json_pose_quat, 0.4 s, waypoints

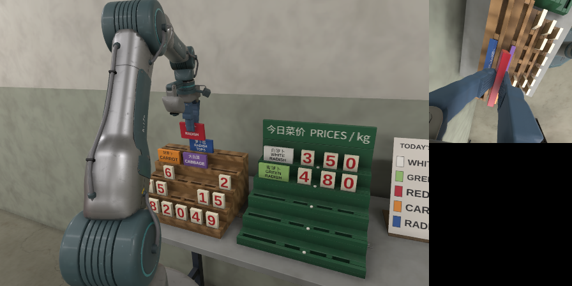R 619 190 293, 7 1 -100, -100 2 -7, 11. Base. Camera -222 -318 593, 84 42 -35, 42 -90 -6
{"arm": {"position": [0.619, 0.190, 0.293], "rotation": [0.029, -0.701, 0.712, -0.023], "gripper": 0.011}, "base": [0.000, 0.000, 0.000]}

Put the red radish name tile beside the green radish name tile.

{"arm": {"position": [0.579, 0.042, 0.265], "rotation": [0.024, -0.701, 0.712, -0.024], "gripper": 0.000}}
